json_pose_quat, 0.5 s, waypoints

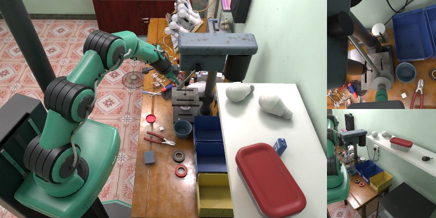R 216 616 1064, 33 36 -87, 33 -91 -25, 40. Camera 440 -204 1939, -23 59 -77, 94 35 0
{"arm": {"position": [0.216, 0.616, 1.064], "rotation": [0.161, -0.957, -0.139, -0.194], "gripper": 0.040}}

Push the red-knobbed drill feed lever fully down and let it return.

{"arm": {"position": [0.224, 0.619, 1.056], "rotation": [0.158, -0.956, -0.137, -0.205]}}
